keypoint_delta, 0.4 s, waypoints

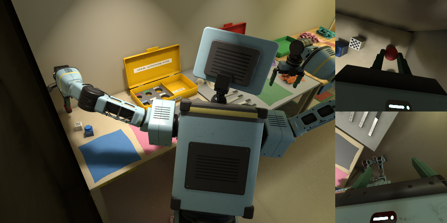R 618 631 941, 0 100 0, 99 0 -10, 110. L -548 838 977, -12 99 -7, -56 -1 83, 35. Base. Camera 1742, 2 67 75, 100 -4 0

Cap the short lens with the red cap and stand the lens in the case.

R500500500 L617454511521500478478499532 B500500500
